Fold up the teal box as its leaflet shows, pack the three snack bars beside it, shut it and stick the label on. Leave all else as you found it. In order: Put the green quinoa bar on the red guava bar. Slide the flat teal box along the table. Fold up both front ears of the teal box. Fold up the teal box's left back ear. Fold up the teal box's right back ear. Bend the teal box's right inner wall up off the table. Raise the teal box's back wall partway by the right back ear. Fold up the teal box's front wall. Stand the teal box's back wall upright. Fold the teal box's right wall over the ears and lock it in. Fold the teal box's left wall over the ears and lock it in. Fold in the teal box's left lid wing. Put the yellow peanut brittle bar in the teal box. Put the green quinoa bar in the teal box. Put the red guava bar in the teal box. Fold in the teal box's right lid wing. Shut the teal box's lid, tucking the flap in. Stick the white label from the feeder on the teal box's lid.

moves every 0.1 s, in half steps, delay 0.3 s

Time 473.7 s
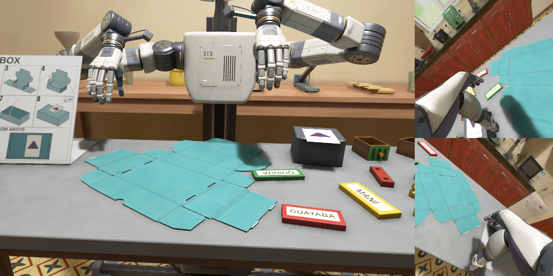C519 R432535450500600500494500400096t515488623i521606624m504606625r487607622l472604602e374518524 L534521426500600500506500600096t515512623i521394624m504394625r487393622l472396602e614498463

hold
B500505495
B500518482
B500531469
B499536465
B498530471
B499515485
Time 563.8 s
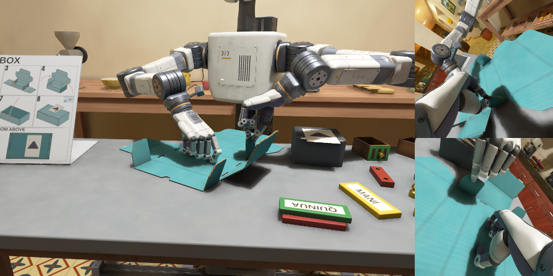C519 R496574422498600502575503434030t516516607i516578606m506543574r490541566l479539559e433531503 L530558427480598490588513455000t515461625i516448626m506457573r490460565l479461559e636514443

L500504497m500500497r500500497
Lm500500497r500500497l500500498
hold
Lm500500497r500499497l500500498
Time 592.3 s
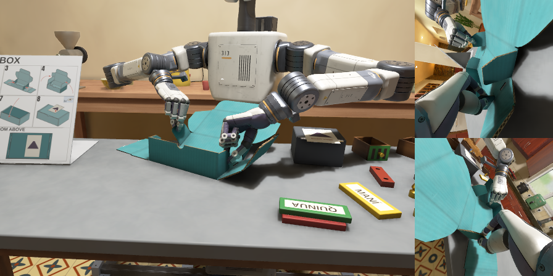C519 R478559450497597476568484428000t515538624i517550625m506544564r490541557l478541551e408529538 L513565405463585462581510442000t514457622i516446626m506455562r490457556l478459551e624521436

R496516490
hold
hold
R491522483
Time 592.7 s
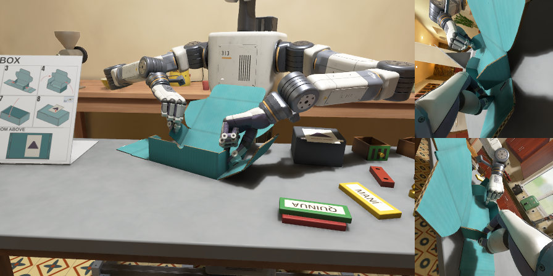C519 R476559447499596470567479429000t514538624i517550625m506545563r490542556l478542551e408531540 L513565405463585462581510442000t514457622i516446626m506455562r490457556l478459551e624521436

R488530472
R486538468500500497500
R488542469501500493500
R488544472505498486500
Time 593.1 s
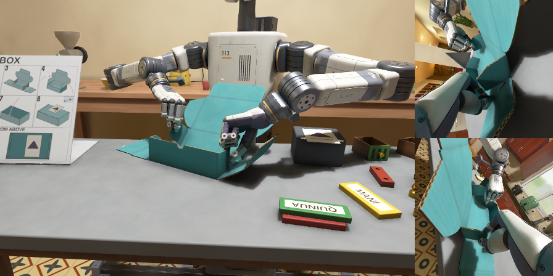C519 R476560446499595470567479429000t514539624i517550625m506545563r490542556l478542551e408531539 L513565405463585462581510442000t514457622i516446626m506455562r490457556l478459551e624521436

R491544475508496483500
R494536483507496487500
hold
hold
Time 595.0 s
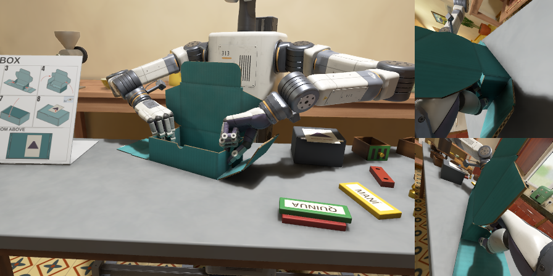C519 R474567439530595488563471428000t512540623i517551626m506545563r490543556l478542550e412537535 L513565405463585462581510442000t514457622i516446626m506455562r490457556l478459551e624522436

Rt510526488 L500528497t502485494i503519492
Lt500501500i500501500
L500526497t500502500i499498500
L500524497t499505500i497497499
Rt505526488i505472485 L496508496504500496500t502512501i498489499m500501503r500501502l500501501
L496494496507500493500t503517501i498483498m500502507r500502505l500501504
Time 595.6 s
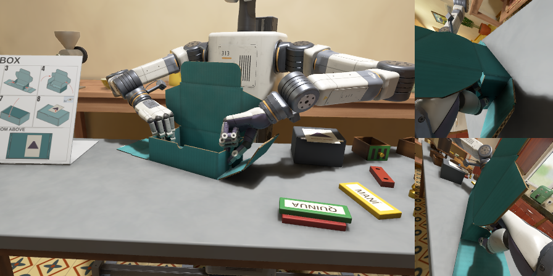C519 R474567439529595488563472428000t513540623i517551625m506545563r490543556l478542550e412536535 L513565404463585462581510442000t515457622i519445627m506455562r490457556l478459551e624521436

L494466497514498488500t502516502i498485498m500501509r500501504l500501503
L494444500521498481500t501514502i499496499r500503504l501501505
L494426503525498477500t500507501i500503500m500500504r500502504l501501504e457454476
L497420503529498475500t500498500l501501504
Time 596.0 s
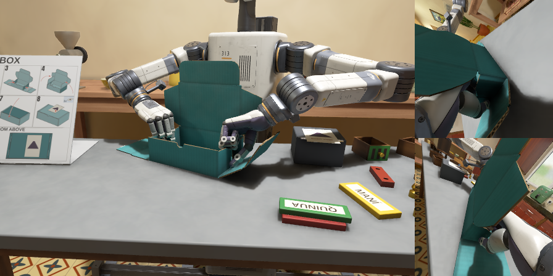C519 R474567438530595488563471428000t512540623i517551625m506545563r490543556l478542550e412537535 L513566405467588466581509442009t515469623i515433626m507457567r490458559l478460554e622520435

L507412507533500477500t500495500m500500502l500500502
L519414507535498481500r500500502l500500502
L535422495534490485500t499497500m500499502
L545436482528482488500i500501500
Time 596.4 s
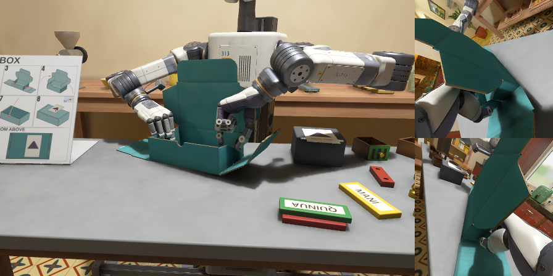C519 R474567438531594488563471428000t512541623i517551625m506545563r490543556l478542550e412537535 L514551407482597483583506445017t515477624i515433625m507457572r490460564l479461558e613512431

L534464482517486491500r500499501
hold
hold
hold
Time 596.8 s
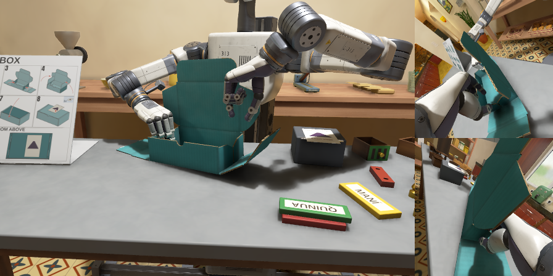C519 R474567438531594488563470428000t512540623i517551625m506545563r490543556l478542550e412537535 L521536407491600502587509452013t515473624i515433625m507457574r490460565l478461560e613508430

hold
hold
hold
hold
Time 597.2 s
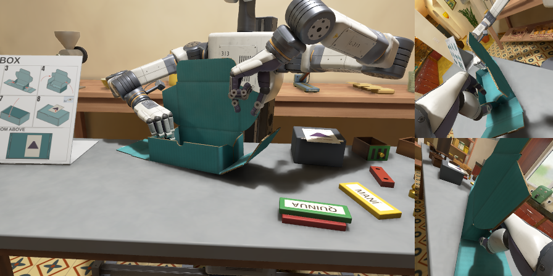C519 R474567438531594488563470428000t512541623i517551625m506545563r490543556l478542550e412537535 L522535406493600504588508454013t515473624i515434625m507456574r490460566l478461560e613507431

hold
L499502499
hold
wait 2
R501522499507498501500 L539508474502498504500t500512500i500488500e529500511
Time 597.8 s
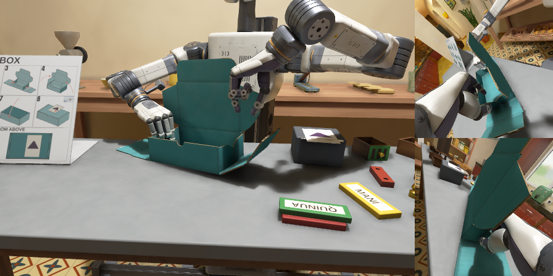C519 R474567438531594488563470428000t512540623i517551625m506545563r490543556l478542550e412537535 L522535407493600504588508454013t515473624i515434625m507456574r490460566l478461560e613507431

R504522496509498503500 L580512454504498507500t500514500i500486500e551508521
R506522494511496505500 L606516441504498510500e557514524
R508522494511496505500 L603520444506498511500e547516520
R506522494510496504500 L593520445507498510500e537512519
R503522497510498504500t507524489 L584526453506498508500e527512515
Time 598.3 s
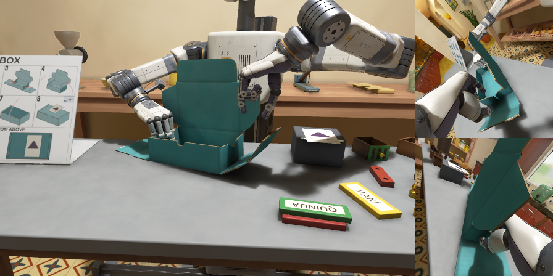C519 R474567438530595490563472428000t512541623i517551625m506545563r490543556l478542550e412536534 L530535402490599505589511455026t515481624i515425626m507456574r490460566l478461560e618507433

R501522499510498501500 L561540465506498511500
R503522497508498500500 L538556475507498515500
L515570487509500517500
L500576494509500517500
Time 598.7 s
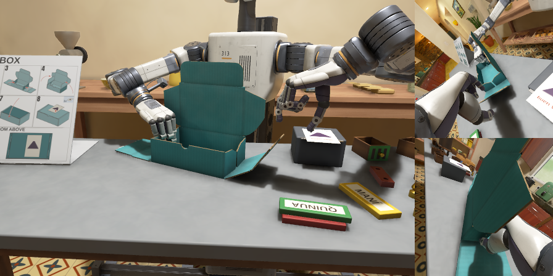C519 R475567437525597495566479427000t511541623i517551625m506545563r490543556l478542550e413534530 L551540392481598509588521457034t515487624i515420625m507456574r490460566l478461560e627511437

L494580500509500517500
R500522503 L494574500509500517500
L496550499
hold
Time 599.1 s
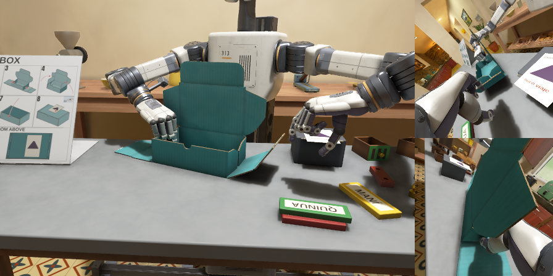C519 R475567437525597496566480428000t511541623i517551625m506545563r490543556l478542550e414534529 L554552390471595514585532459034t515487624i515420625m507456574r490460566l478461560e628517438

L499502499
L499502499500500500500
hold
Rt508524489
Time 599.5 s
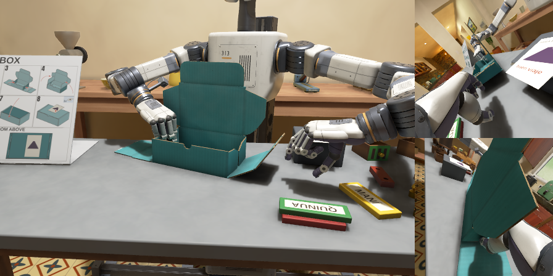C519 R475567437525597496566480428000t511541623i517551625m506545563r490543556l478542550e414534529 L553562390464591518582540460034t515487624i515420625m507456574r490460566l478461560e627522438

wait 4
L500500500
Le504492501
hold
hold
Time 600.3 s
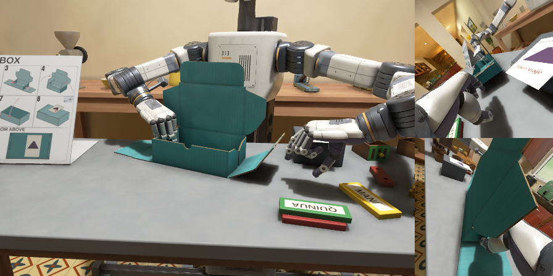C519 R475567437525597496566480428000t511541623i517551625m506545563r490543556l478542550e414534529 L553561390464591518582540460034t515487624i515420625m507456574r490460566l478461560e628522438

hold
L481494523500496500500
Rt509524489 L464484549500494500500
Rt507524489 L456476560500494500500
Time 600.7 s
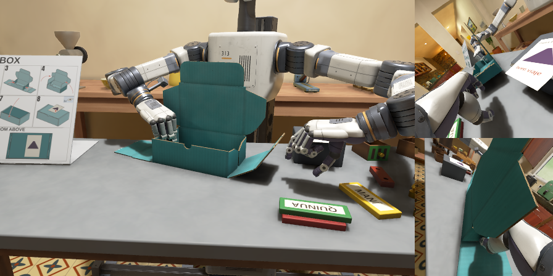C519 R475567437525597496566480428000t511541623i517551625m506545563r490543556l478542550e414534529 L553561391464591518582540460034t515487624i515420625m507456574r490460566l478461560e628521439

L453472555
L444468544501502501500
L443468531501508501500e481488485
L461480515500508500500e481490485
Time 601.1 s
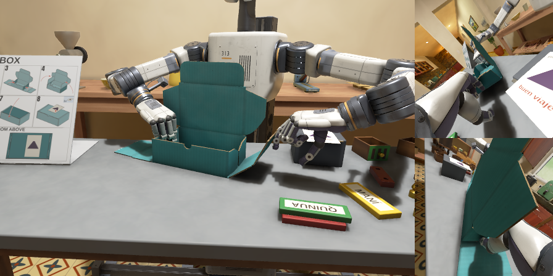C519 R475567437525597496566480427000t511541623i517551625m506545563r490543556l478542550e414534529 L547558400463592516584540463034t515487624i515420625m507456574r490460566l478461560e633520442

hold
hold
L500502497
hold
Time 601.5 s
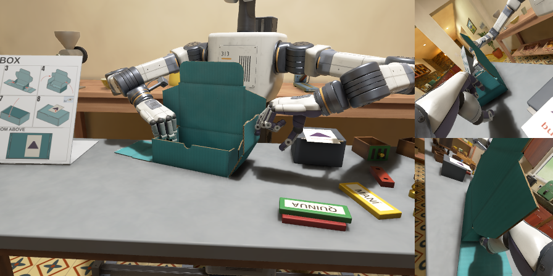C519 R475567437525597496566480428000t511541623i517551625m506545563r490543556l478542550e414534529 L538552406464592517582540459034t515487624i515420625m507456574r490460566l478461560e631518440

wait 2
R500520503 L490504502501500499500t500494500i500505500
R500518503507498498500 L480504506500500497500
R499516501 L473504511i500505500
R500514500507498496500 L473502511498500496500t500496500i500504500
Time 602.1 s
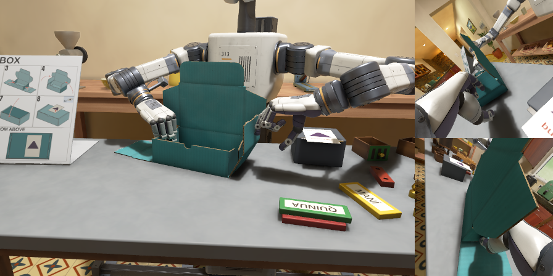C519 R475567437525597496566480427000t511541623i517551625m506545563r490543556l478542550e414534529 L538552406464591518582540459034t515487624i515420625m507456574r490460566l478461560e631518440

L476504510t500496500
R501512501 L478504509t501500500i500499500
R500512503506498497500 L485504505499498499500t501494499i501506499m500500499r500500499l500500499
L493502502t501486497i501515497m500500497r500500497l501500497
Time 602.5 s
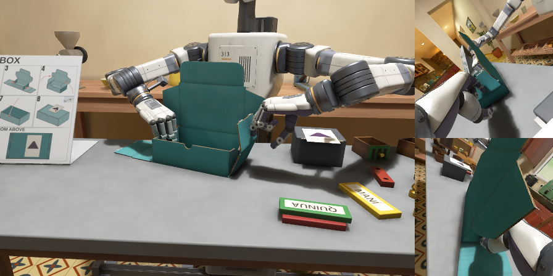C519 R475567437525597497566481428000t511541623i517551625m506545563r490543556l478542550e414534529 L534552408465592517583539459025t515481624i515427625m507456574r490460566l478461560e630518439

Lt501479495i502521494
Lt499503501i499493501m500500501r500500501l500500501
Li498484504l500500502
Lt499513503i498481504
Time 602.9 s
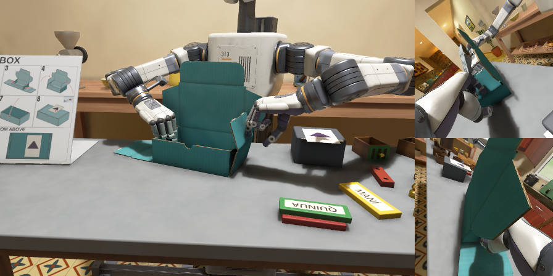C519 R475567437526597498566481428000t510541623i517550625m506545563r490543556l478542550e414534528 L531553409466593516583537459014t516475623i516435624m507456573r490460565l479461559e629518439

Li499489502
Li499493500
hold
hold
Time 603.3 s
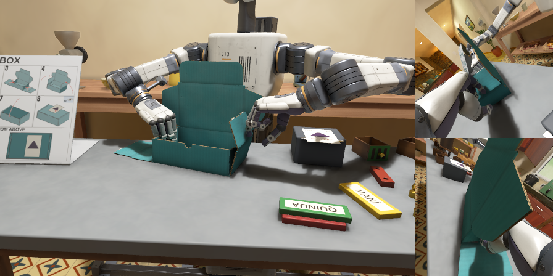C519 R475567437526596498566481428000t510541623i517550625m506545563r490543556l478542550e414534528 L531553410466593516583537459018t515476624i515430626m507456574r490460566l479461559e629518439

Li500498500
L492500506500500497500i500499500
L478500518498496493500i500500501
L465500525496496490500i500501500
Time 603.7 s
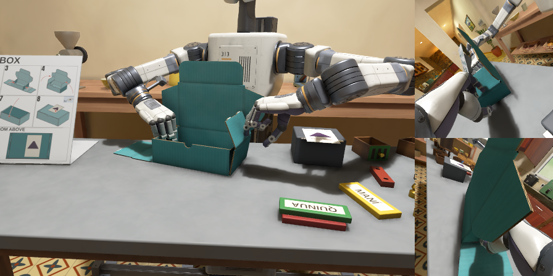C519 R475567437526596498566481428000t510541623i517550625m506545563r490543556l478542550e414534528 L531553409466593516583537459022t515478624i515425625m507456574r490460566l479461560e629518439

L460504525494496489500i500501500
L466506518497498492500
L480506509498500496500i499497501
hold
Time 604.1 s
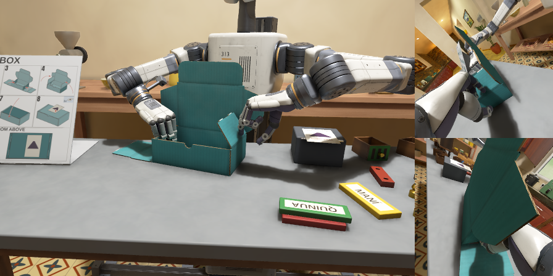C519 R475567437526597499566481428000t510541623i517550625m506545563r490543556l478542550e414534528 L526552414472595513587531461019t515478624i515430625m507456574r490460566l479461560e627517437

Rt511524489i505475486 Li499496501
R501512499 Li499495501
hold
Li499494501
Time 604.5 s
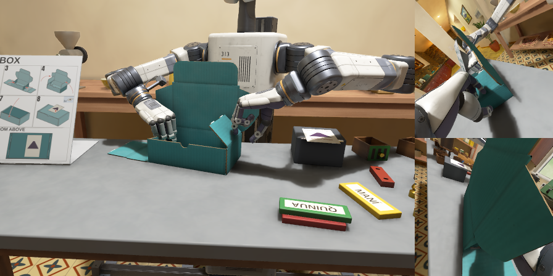C519 R475567437526597499567481428000t508541622i518549625m506545563r490543556l478542550e414534528 L524552415473596512587529460019t515478624i515431625m507456574r490460566l479461560e626517437

Li500494501
hold
Li500493501
Rt513525489i505476488
L499506499501498499500
L504494504503494503500
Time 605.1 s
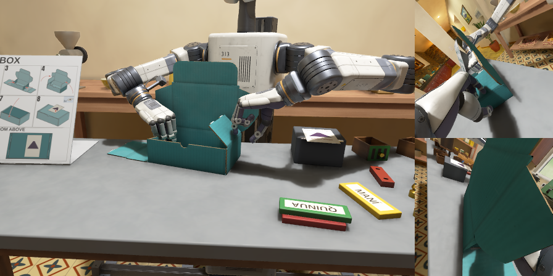C519 R475567437526597499567481428000t508541622i517548625m506545563r490543556l478542550e414534528 L524552415473596512587530460019t515478624i515430625m507456574r490460566l479461560e626517437

L507484513504490507500
L495486514502490504500i499495500
L478500512499496499500
L472514509497500494500i499498500e483492489
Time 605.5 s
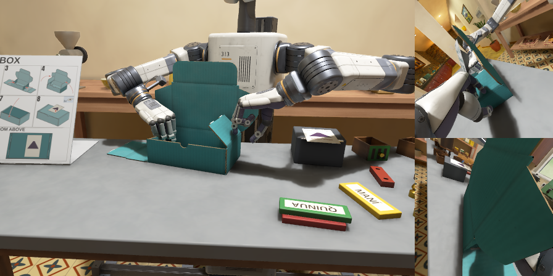C519 R475567437526597499567482428000t508540623i517548625m506545563r490543556l478542550e414534528 L524552415472595512588530462020t515478624i515428626m507456574r490460566l479461560e627517437

L475522506498500493500i499498500
L490520502
Rt514526488 L504516496i500498500
L508512494
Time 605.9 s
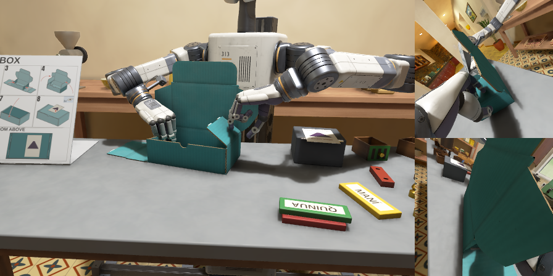C519 R475567437526597499567482428000t508540623i517548625m506545563r490543556l478542550e414534528 L521551418472595511589530466021t515478624i515427626m507456574r490460566l479461560e627515437

Li500501500
Li500504500
hold
Li501506500
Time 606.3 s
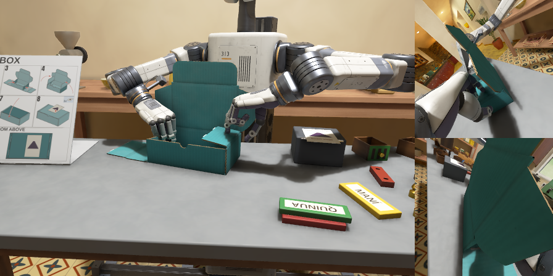C519 R475567437526597499567482428000t508540623i517548625m506545563r490543556l478542550e414534528 L521553418473596511589529466023t515478624i514423626m507456574r490460566l479461560e627516437

Li501507499
Rt515526488i505477488 Li501507499
Li501507499
Li501506500
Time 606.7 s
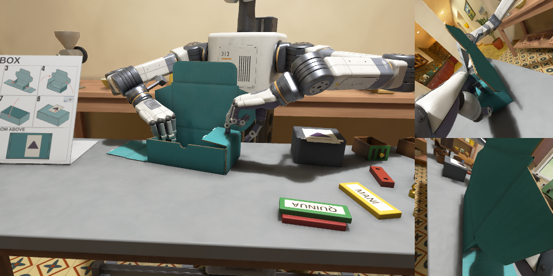C519 R475567437526597499567482428000t508540623i517548625m506545563r490543556l478542550e414534528 L521553418473596511589529466023t515478624i514424626m507456574r490460566l479461560e627516437

hold
hold
hold
Rt516527487
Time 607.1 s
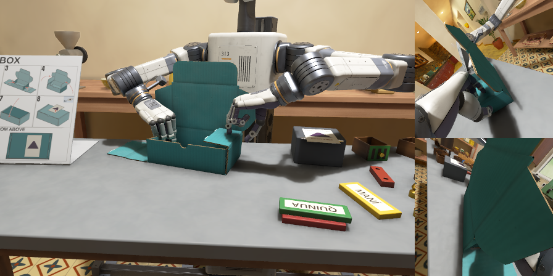C519 R475567437526597499567482428000t508541623i517549625m506545563r490543556l478542550e414534528 L521553418473596511589529466020t515478624i515429625m507456574r490460566l479461560e627516437

Li500505499
L499506499501500501500t500496500i500506500
L494508500502500504500i500505500
L490510502502500504500t500495500
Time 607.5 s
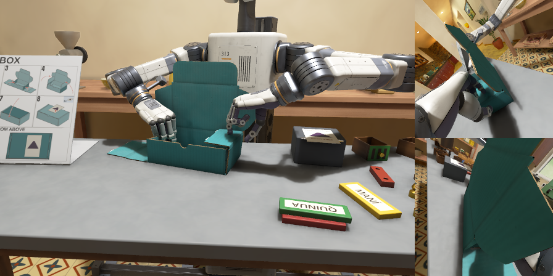C519 R475567437526597499567482428000t509541622i517549625m506545563r490543556l478542550e414534528 L521553418473596511589529466020t515478624i515430626m507456574r490460566l479461560e627516437

L489510500503500506500t501500500
L489512500t501494499i501508498m500500499r500500499l500500499
L489512500500500500500t501487497i502514496m500500497r500500497l500500497
L490514502495500487500t501483495i502516494l501500497
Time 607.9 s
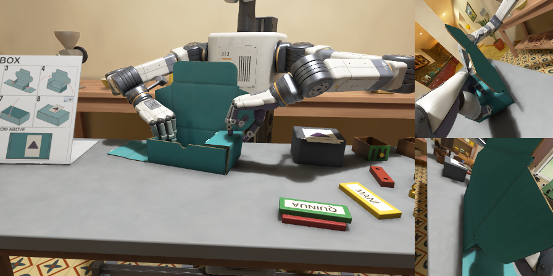C519 R475567437526597499567482428000t509541622i517549625m506545563r490543556l478542550e414534528 L519554419470595511589532466014t515474624i515434626m507456574r490460566l479461560e627517437

L490516502491500475500t500492498i501507498m500500497r500500497
L490518502489500468500t500499500i500503500m500500497r500500497l501499498
Rt517527487 L490520502488502466500m500500497l500500498
L493520502491502472500t500499500m500500497r500500497l500500498
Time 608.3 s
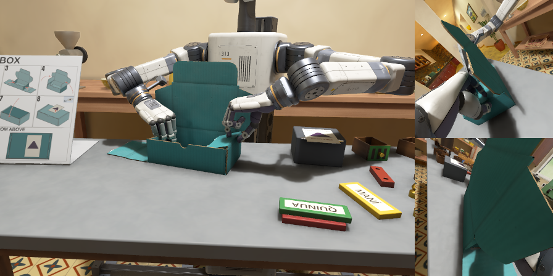C519 R475567437526597499567482428000t509541622i517549625m506545563r490543556l478542550e414534528 L518555419471595511589531466005t516468623i516440624m507456572r490460564l479461557e625517436

L496518499495500485500t500500501i500501500m500500497r500499498l500500498
Lt500501500i500498500l500499499
Lt500501501i499497501m499500500r500499500l500499500
Lt500501500i499496501m499500502r500500501l500500501
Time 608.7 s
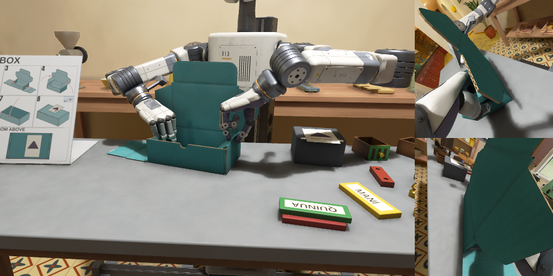C519 R475567437526597499567482428000t509541622i517549625m506545563r490543556l478542550e414534528 L517556419491600503593509464004t515469623i516443624m507456568r490460561l479461555e619513433

Rt518527487i505478489 Lt500502500i499495501m500500503r500500502l500500502
Lt500501500m500500503r500500503
L499514499500500494500m500500503l501501502
L497522500494500483500r500500502l501501502
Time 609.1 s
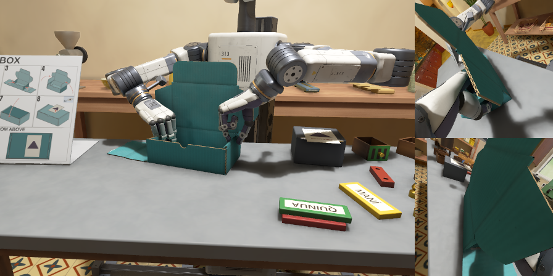C519 R475567437526597499567482428000t509541622i517549625m506545563r490543556l478542550e414534528 L517557419493600503593507465006t515470624i516443624m506456567r490459560l478460554e618512433

L494528500489500471500t500498500i500498501m500500501e463476484
L494532500488500464500t500497500i500500501m500500499r500500499l500500499
L494532500488500464500t500496499m500500497r499500497
L494538500488500464500t500497499i499498501l500499498
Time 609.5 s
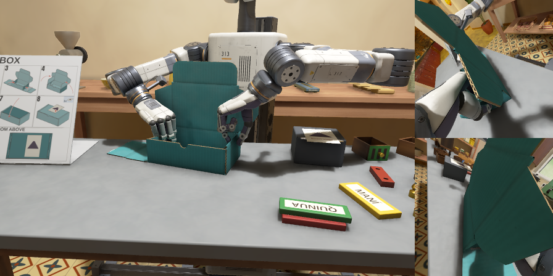C519 R475567437526597499567482428000t509541623i517549625m506545563r490543556l478542550e414534528 L517559420500600500593500464008t515472624i516442623m506456571r490459563l479461557e614510431

L497540497489500468500t500497500i499495502r500499498
L500534497t501498500i499493502
Rt519528486 L503522497498500493500t501496500
Lt501496500m500500501r500500501
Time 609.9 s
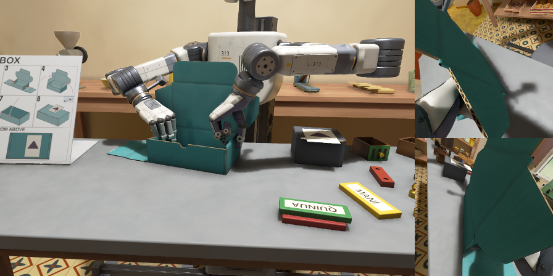C519 R475567437526597499567482428000t509541622i517549625m506545563r490543556l478542550e414534528 L516562420521597492591477466006t515473624i517446622m506456568r490459561l479460556e606506428

L503510497t500497500i499495502l500500501
Lm500500502r500501502
Lt502485496i501506499
L504508496t502482495i502512496m499500500r499500500
